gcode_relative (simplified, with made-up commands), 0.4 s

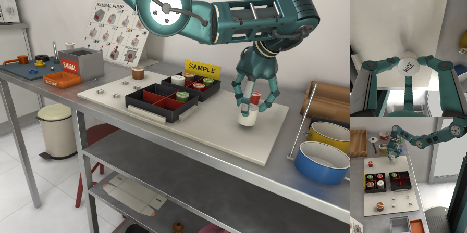R 472 -338 924, 7 -1 -100, -48 -88 -2, 45, tips 0 -31 152, 27 16 151, -26 15 152. Base. Camera -123 -452 1173, 77 44 -46, 53 -85 6

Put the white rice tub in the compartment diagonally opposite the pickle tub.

G91 G1 X7.9 Y66.6 Z32.9 A1.3 B0.7 C-32.7 S30.3
